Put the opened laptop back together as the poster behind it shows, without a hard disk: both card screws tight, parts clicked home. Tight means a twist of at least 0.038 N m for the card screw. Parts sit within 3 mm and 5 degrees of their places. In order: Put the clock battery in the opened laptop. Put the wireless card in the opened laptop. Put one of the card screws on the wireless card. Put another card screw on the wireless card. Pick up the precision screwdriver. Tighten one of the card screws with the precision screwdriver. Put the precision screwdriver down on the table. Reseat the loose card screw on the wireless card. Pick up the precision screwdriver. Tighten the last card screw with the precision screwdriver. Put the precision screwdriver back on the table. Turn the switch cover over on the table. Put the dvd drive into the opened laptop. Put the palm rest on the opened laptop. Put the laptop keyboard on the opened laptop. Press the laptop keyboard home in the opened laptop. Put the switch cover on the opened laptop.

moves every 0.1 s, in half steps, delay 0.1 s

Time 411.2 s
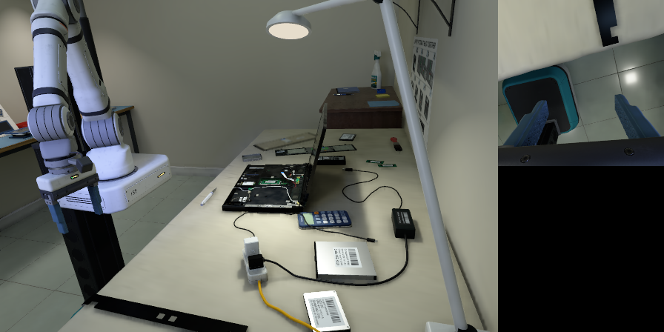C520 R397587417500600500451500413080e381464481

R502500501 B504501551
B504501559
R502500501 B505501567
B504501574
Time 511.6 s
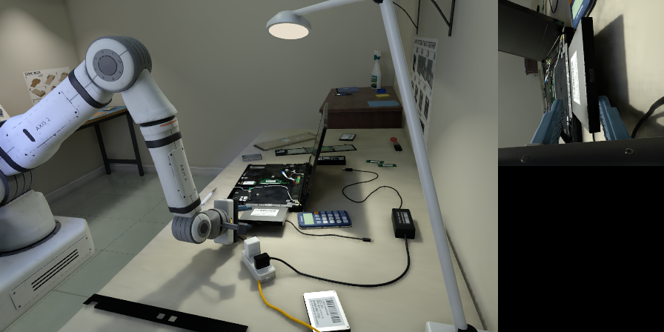C520 R490614456553539575490591459040e437501413

R499506502476500506500
R500504500474500505500
R500506500474500507500
R500506500474500507500
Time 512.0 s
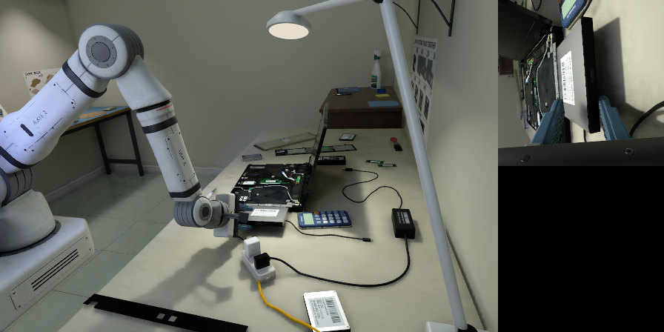C520 R490616456551554567487582444040e434495417

R500504500474500505500
R499504497474500505500
R498504493479500505500
R497502486486502503500
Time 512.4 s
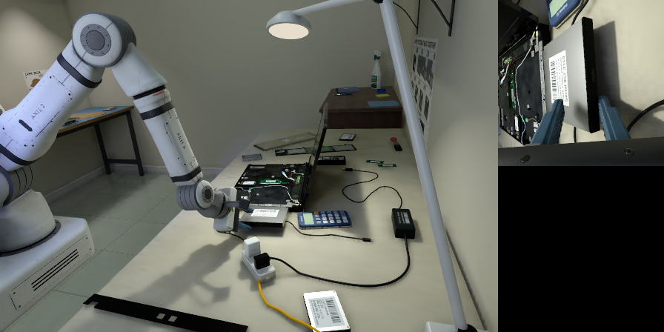C520 R490617456548568556484569430040e430490422

R497500480
R496498477498500499500
R494500481
R497500486
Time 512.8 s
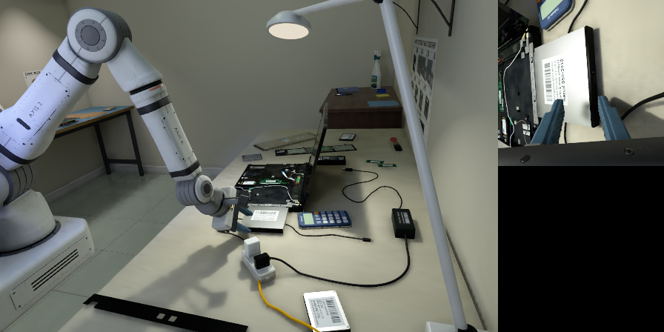C520 R489617452547572551482564426040e428489421

hold
hold
hold
hold
R500494500
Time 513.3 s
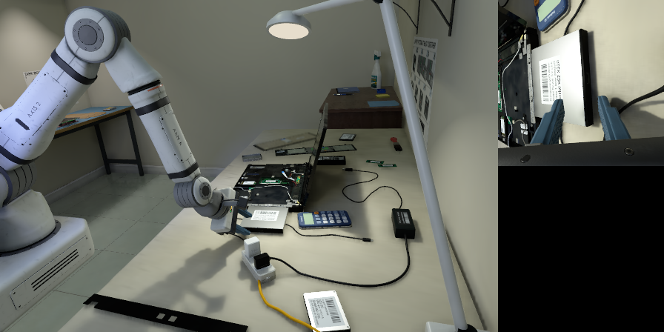C520 R489617451547572551483564426040e428488420

R500484500500500500530
R499464502
R500448504
R500446506
